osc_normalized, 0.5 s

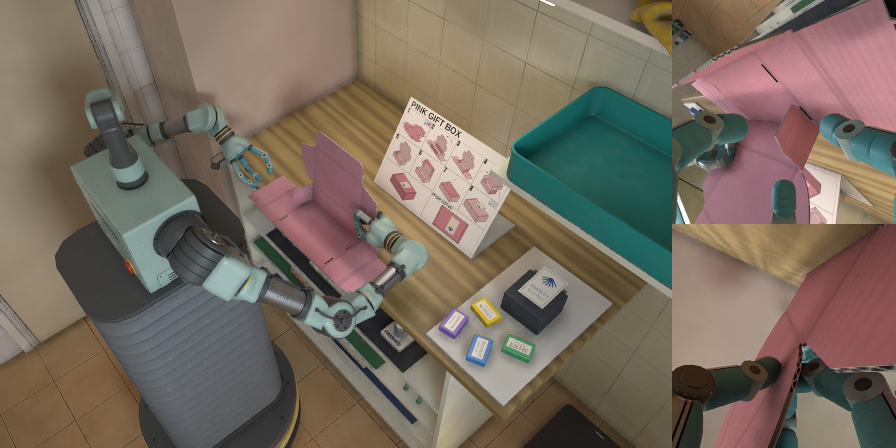R 541 -140 901, 5 98 -20, -99 7 9, 0, tips 0 -10 144, 3 4 141, -7 4 143. L 419 184 897, 18 -75 -64, 15 67 -73, 55, tips 0 36 147, 31 -18 146, -31 -18 146. Base. Camera -184 -1024 2191, 38 53 -76, 77 -63 -5

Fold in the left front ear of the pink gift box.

[0.000, 0.000, 0.000, 0.000, 0.000, 0.000, 0.90, 0.000, 0.000, 0.000, 0.000, 0.000, 0.000, 0.000, 0.000, 0.000, -0.351, -0.120, -0.181, -0.191, 0.403, 0.238, 0.23, 0.000, 0.000, 0.000, 0.000, 0.000, 0.000, 0.000, 0.000, 0.000, 0.000, 0.000, 0.000]
